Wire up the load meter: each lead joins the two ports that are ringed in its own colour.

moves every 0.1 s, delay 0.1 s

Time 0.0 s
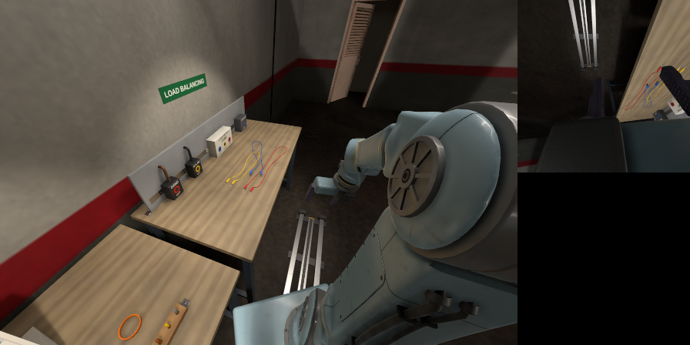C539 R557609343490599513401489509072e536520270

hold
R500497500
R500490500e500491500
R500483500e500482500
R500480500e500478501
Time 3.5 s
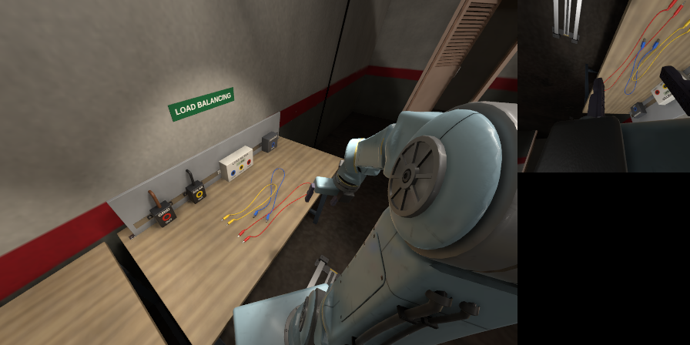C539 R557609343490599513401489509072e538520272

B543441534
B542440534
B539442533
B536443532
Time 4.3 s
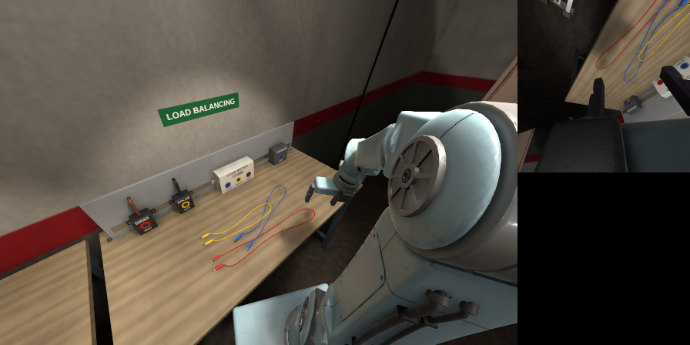C539 R557609343490599513401489509072e539520272

B523451527
B520455524
B518457522
B516462520
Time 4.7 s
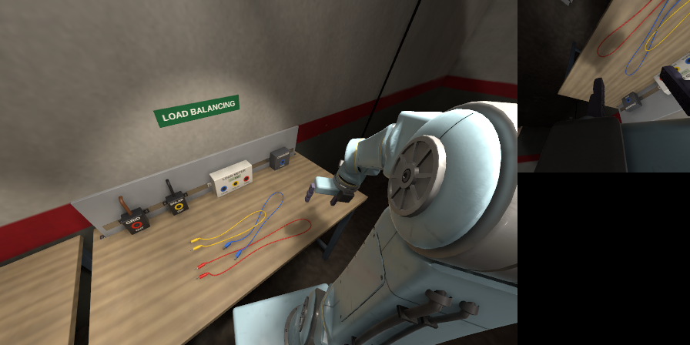C539 R557609343490599513401489509072e538520271

B513466518
B510470516
B509474514
B508479511
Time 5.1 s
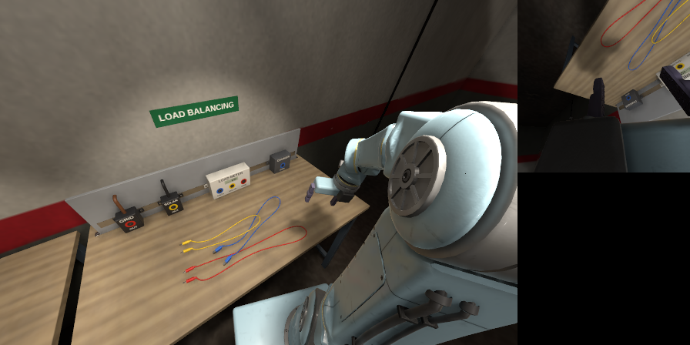C539 R557609343490599513401489509072e537520271

B506484509
B503488506
B502492504
hold
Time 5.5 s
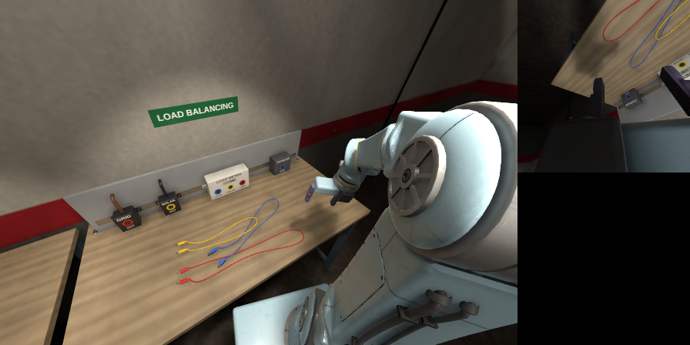C539 R557609343490599513401489509072e536520270

hold
hold
hold
R499500501500498500491
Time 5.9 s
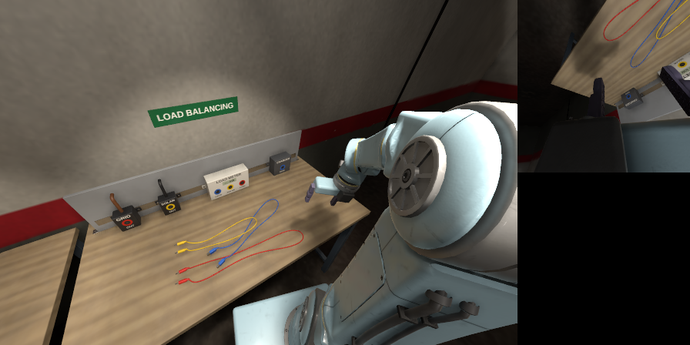C539 R557609343490599513401489509072e536520270

R497500504501489499500
R493500510502478498481
R489500515503467497500
R486501517504459497482
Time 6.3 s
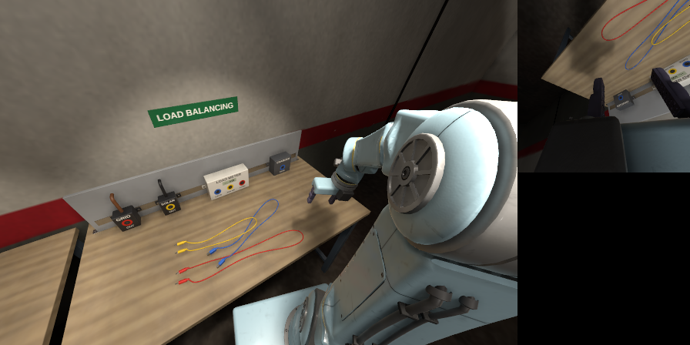C539 R555609346489599513401491485051e537520272

R484502517505457498500
R484503516505457498486
R482504516505455498500
R481506515505456498492
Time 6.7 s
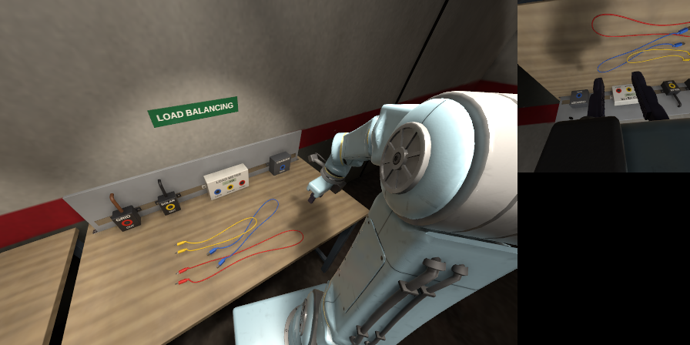C539 R548610353485598511431498427030e539521279

R480508515506457499500
R479509514507457499500
R477511513507457499500
R475513512507457500500
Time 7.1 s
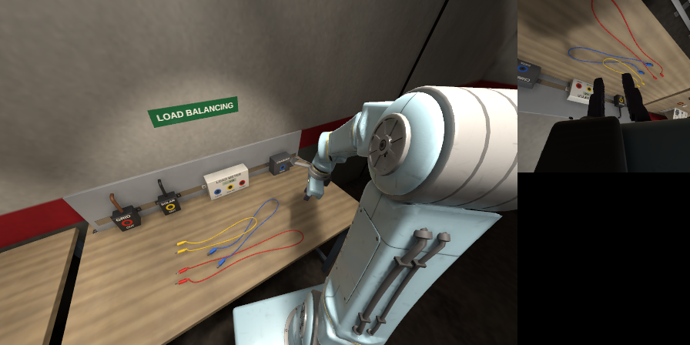C539 R538613360481598509491507401024e540522287

R474516512508456501500
R472517511509456501497
R470517508508456501500
R469517505508457500500
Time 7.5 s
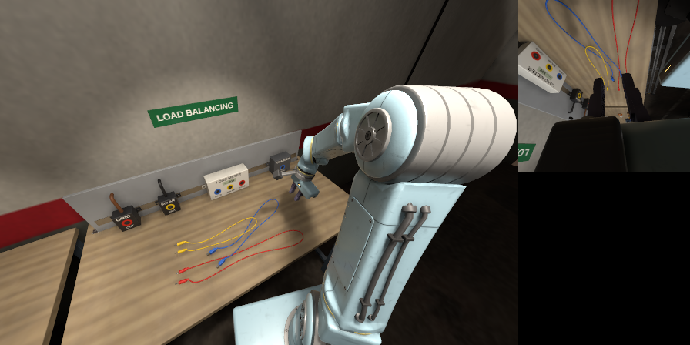C539 R528619364476597507547518413022e541524295

R468519504509456501500
R468518502508457501500e505508523
R467518500509457501500e505509523
R465518499510457502500
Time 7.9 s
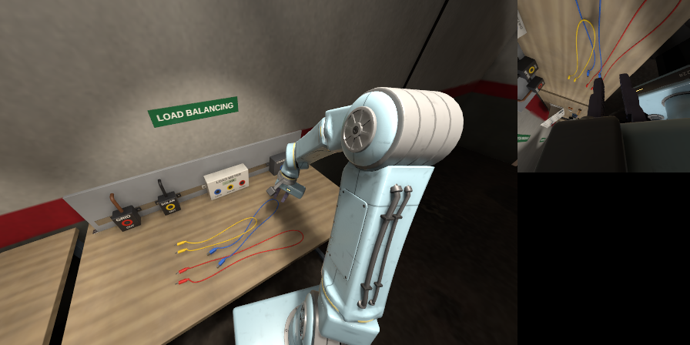C539 R512628366472596500592527471021e543528307

R464518496510458503500
R462519495510457504500
R462521493511457505500
R461522490511458505500
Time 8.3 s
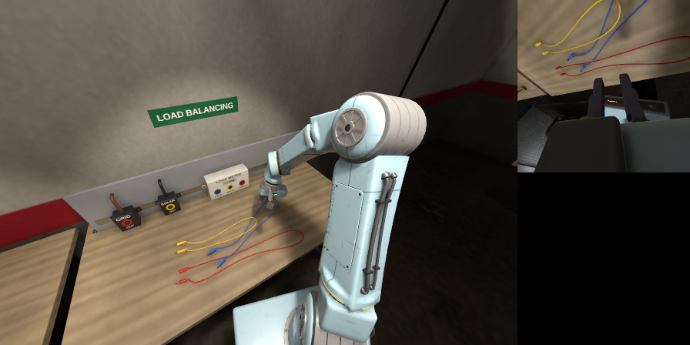C539 R496637365469595496588530537021e543533319

R462524487510458505500
R462526485510457505500
R462528483510458506500
R461529480510458507500
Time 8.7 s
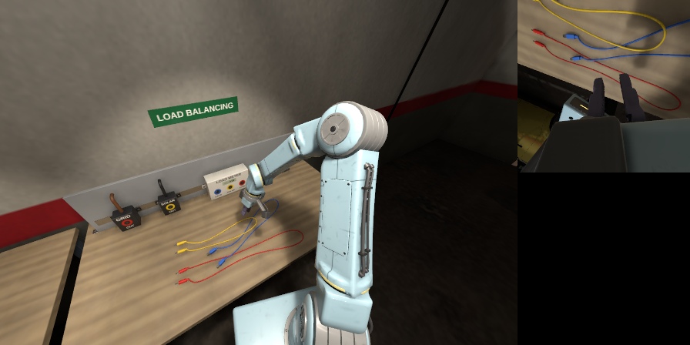C539 R479648359467594489544525586021e541543333

R461531478509458508500
R462532478509458509500
R463532477508459511500
R464530476507461511500
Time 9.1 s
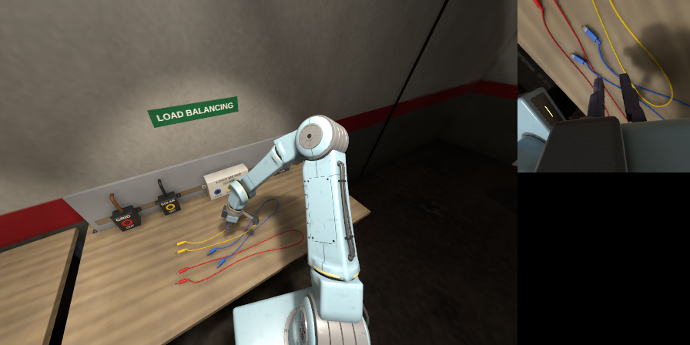C539 R462662350465592480480513597021e533557348

R470526479505467510500
R479519484504476508500
R489511492502487505500
R493506495501493503500
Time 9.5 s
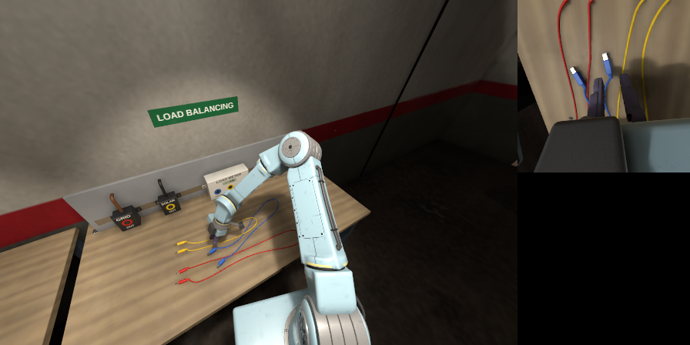C539 R451672342464589471438501579021e526570356

R497502498500497501500
hold
hold
hold
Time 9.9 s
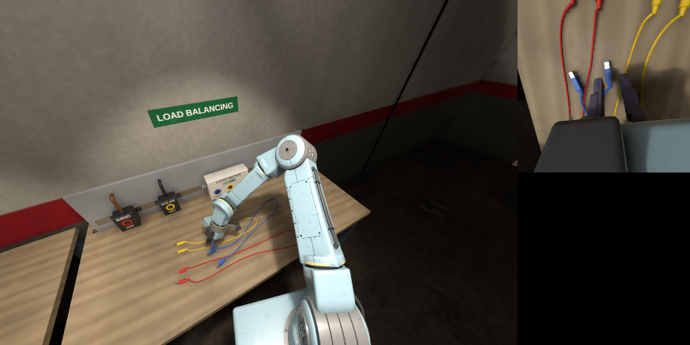C539 R449673341464588469435500576021e526571357

hold
R502507500501501500500
R503515499501501499500
R502520499501501498500
R502522499
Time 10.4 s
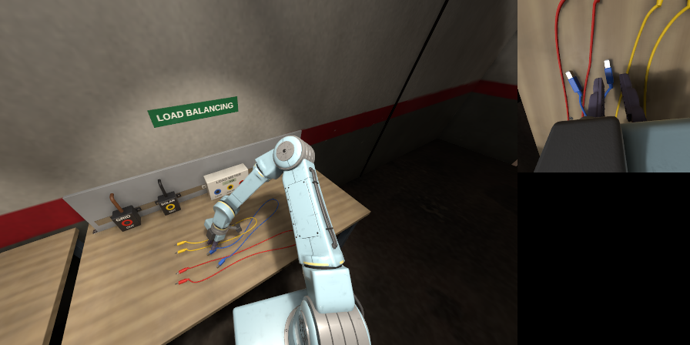C539 R450678341465589471436500577021e523573357

R502520499501501499500
R501516500
R500510500
R500506501
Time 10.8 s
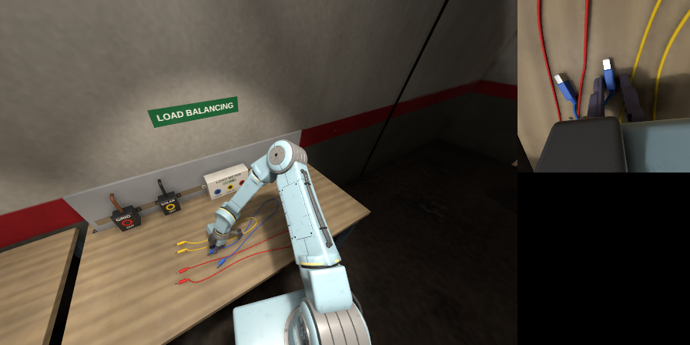C539 R451685341465589472437500578021e520577359

R499502501
R499502501500500500479
hold
hold
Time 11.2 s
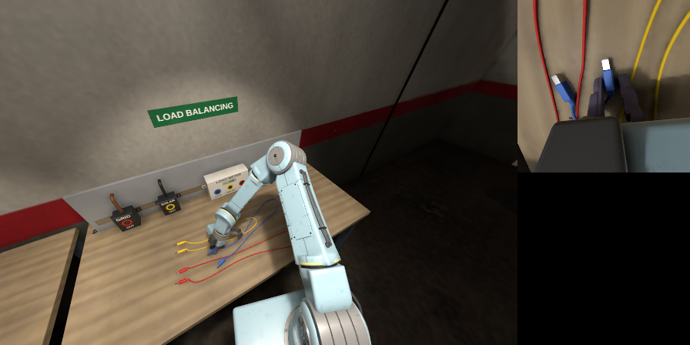C539 R450685341465589472437499578017e519577359

R501502499
hold
hold
hold
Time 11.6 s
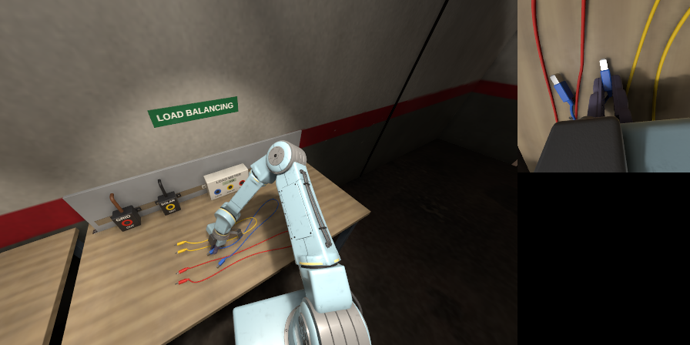C539 R450685341465589472437499578011e519577359

hold
R501491499
R503481502500501500500
R510475515504503504500
R519476529508506508500
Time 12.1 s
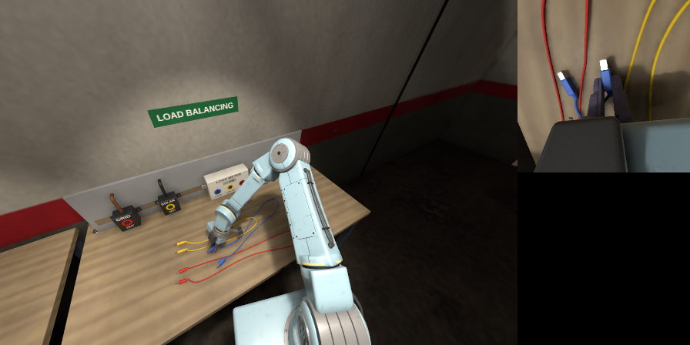C539 R453679344463589475438496579011e525572357

R529481541511509511500
R533488548513510512500
R536492552514512511500
R536493552515513510500
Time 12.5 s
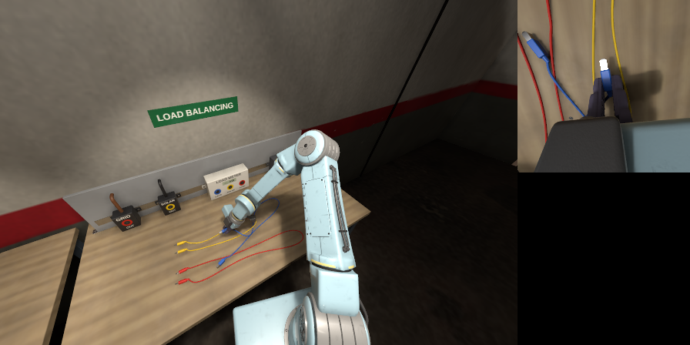C539 R467672364446584499454472584011e544566354

R536493552517514509500
R538493554518516508500
R539494554518518507500
R540494554518519505500
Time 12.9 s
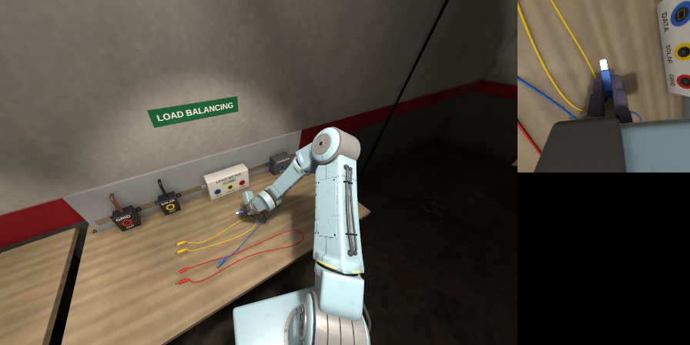C539 R481669384440575528475449582011e550563351

R540495554519520503500
R540495554520521501500
R541496554520522499500e493510508
R542497554519523498500
